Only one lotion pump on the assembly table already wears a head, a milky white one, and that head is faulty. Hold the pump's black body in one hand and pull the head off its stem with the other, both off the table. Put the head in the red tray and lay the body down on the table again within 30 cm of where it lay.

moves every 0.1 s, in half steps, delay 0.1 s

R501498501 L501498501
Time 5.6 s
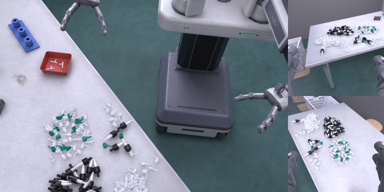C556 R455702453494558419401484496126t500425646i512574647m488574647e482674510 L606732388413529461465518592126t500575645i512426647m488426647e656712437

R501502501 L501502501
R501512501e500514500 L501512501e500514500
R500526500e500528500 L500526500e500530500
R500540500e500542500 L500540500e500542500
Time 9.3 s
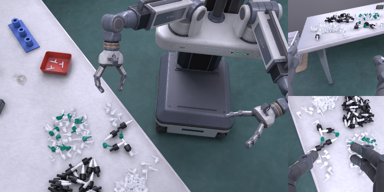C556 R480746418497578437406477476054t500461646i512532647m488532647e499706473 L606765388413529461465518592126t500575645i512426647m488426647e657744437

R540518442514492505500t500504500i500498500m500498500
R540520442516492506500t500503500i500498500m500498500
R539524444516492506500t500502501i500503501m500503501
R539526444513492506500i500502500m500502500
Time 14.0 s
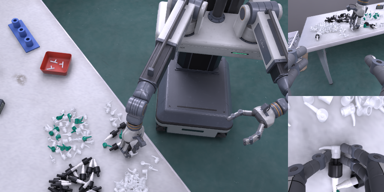C556 R501797376493595470417478449012t500485645i512515646m488513646e514737418 L606765388413529461465518592100t500560646i512442646m488442646e657745437

Ri500492498
hold
hold
hold
R504496496 L483494501501500501500t500492500i500509500m500509500
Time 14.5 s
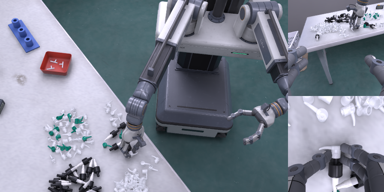C556 R501797376493595470417478449012t500485645i512515647m488513646e514737418 L606765388413529461465518592100t500560646i512442646m488442646e657744437

R506496490 L459490501504498501500t500489500i500513500m500513500
R512492484 L426484499516492503500t500490500i500512500m500512500
R516488479 L401478498530486505500t500493500i500512500m500512500
R516480479 L387474498539484508500t500495500i500511500m500511500
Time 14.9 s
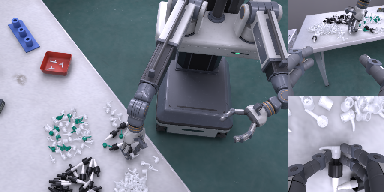C556 R503796373493595470417478449012t500485645i512515647m488513646e515737416 L595763388414531461462510592078t500549646i512454646m488454646e650743437

R512468484 L382474497540482509500t500495500i500505500m500505500
R508448491500506497500t500506499i500494498m500496499 L379474497540480509500t500493500i500504500m500504500
R505434497501512490500t500504499i500495498m500497499 L379474497542480510500t500492500
R499436501503528479500 L381472499542482510500t500499500i500505500m500505500
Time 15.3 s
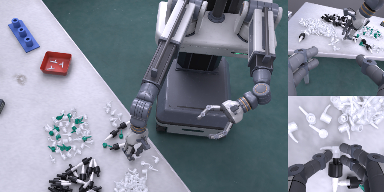C556 R505788370494595470415479452011t500486645i512514647m488513646e517731412 L569758387417538460450481584063t500542646i512462646m488462646e629736437

R489442501504544469500t500505498 L379472497542482510500t500498500i500501500m500501500
R479448500505552464500 L379474497542482510500t500497500i500502500m500502500
R475454502505552461500 L379476497542482510500t500493500i500503500m500503500
R469458502505552461500 L381480493542480510500t500499500i500501500m500501500
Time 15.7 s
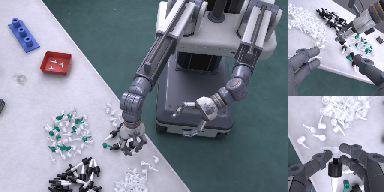C556 R502777370506596473402501480011t500485645i512514646m488513646e510721410 L544753386419545462442453567057t500539646i512465646m488465646e607729433

R465460504505550461500 L379484492542480510500t500500499i500499500m500499500
R460462502503550463500 L380494488542482510500t500501500
R459464504503552463500 L383502485540482509500
R459468504503550463500 L394516481533484508500
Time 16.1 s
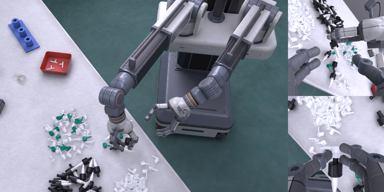C556 R495769370522593470406528518011t500485645i512514646m488513646e496715410 L518751384421551466439433542055t500537645i512465646m488465646e583723427

R462470504504546466500 L408524480524490506500
R470474503504534474500 L440522484513494503500
R479480503502522486500 L471512490
R489488504500510494500 L491504498
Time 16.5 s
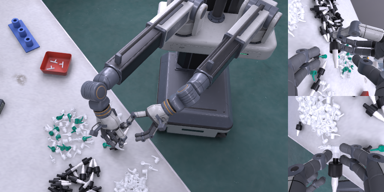C556 R488764370532588465423546545011t500485645i512514646m488513646e483713413 L501756380422554468438426526056t500537646i512464646m488464646e565725419

hold
R501496501
L503496503
hold
R501496501
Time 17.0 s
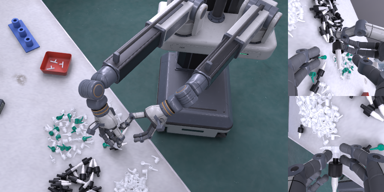C556 R487763370532587464425547547011t500485645i512514646m488513646e481712413 L500757380422553468438426527056t500537646i512464646m488464646e564726419

hold
R503496500 L503494503
hold
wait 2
L496498496501500499500t500491500i500508500m500508500
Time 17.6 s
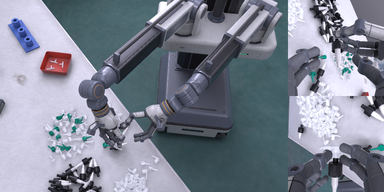C556 R487763370532587464425547547011t500485645i512514646m488513646e481712413 L501757380422553468438426527056t500537646i512464646m488464646e564726419

L490498494505500497500t500498500i500501500m500501500
L484500491507500495500t500495499i500504500m500504500
L482502490507498495500t500495500i500505500m500505500
L480506490507498495500i500505500m500505500
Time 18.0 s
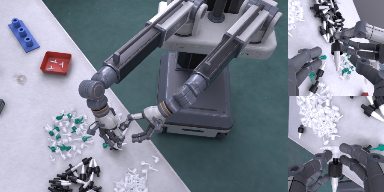C556 R487763370532588464425547547011t500485645i512514646m488513646e481712413 L499757378423556469437426524048t500533646i512468647m488468647e562725417

L480506490507498495500t500495500i500505500m500505500
L483506493t500499500i500501500m500501500
L487506497t500495499i500504499m500504499
L490506499t500499500i500501500m500501500
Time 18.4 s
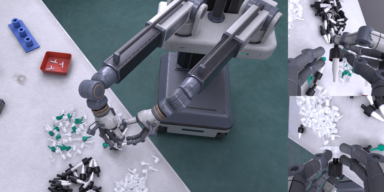C556 R487763370532588464425547547011t500485645i512514646m488513646e481712413 L494759376425560471434427520037t500527645i512473647m488473647e556725413

L493504499t500496499i500503499m500503499
L496502499t500499500i500501500m500501500
L497500500t500496499i500503500m500503500
Lt500502501i500500501m500500501
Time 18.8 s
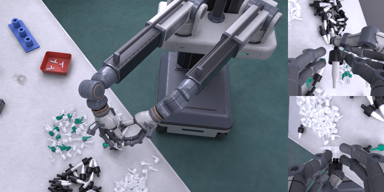C556 R487763370532588464425547547011t500485645i512514646m488513646e481712413 L492761375425560471434427520032t500524645i512475646m488475646e554726413

Lt500498501i500502501m500502501
Lt500497500i500504500m500504500
Lt500495500i500505500m500505500
Lt500495500i500505500m500505500
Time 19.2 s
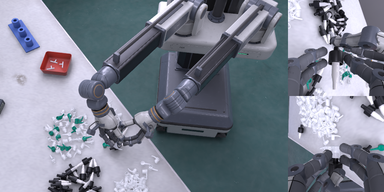C556 R487763370532587464425547547011t500485645i512514646m488513646e481712413 L492761375425560471434427520026t500522645i512478647m488478647e554726413

Lt500495500i500505500m500505500
Lt500501500i500505500m500505500
Lt500498499i500501499m500501499
Lt500494498i500503499m500503499
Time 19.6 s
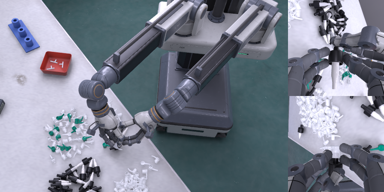C556 R487763370532587464425547547011t500485645i512514646m488513646e481712413 L492761375425560471434427520021t500521646i512482647m488482647e554726413

Lt500490497i500504498m500504498
Lt500489496i500506498m500507498
hold
Lt500491497
hold
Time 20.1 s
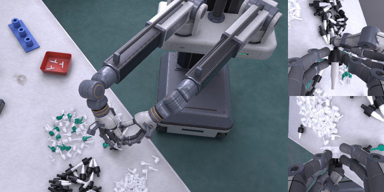C556 R487763370532587464425547547011t500485645i512514646m488513646e481712413 L492761375425560471434427520019t500518645i512482646m488482647e554726413

hold
Rt500503499i500498499m500499500 Lt500482493i500513495m500514495
Rt500499500i500499500m500499500 Lt500471485i500522490m500523490
Rt500498500i500501500m500502500 Lt500465479i500528487m500528486
Rt500497500i500503500m500503500
Rt500497500i500504500m500504500 Lm500528486
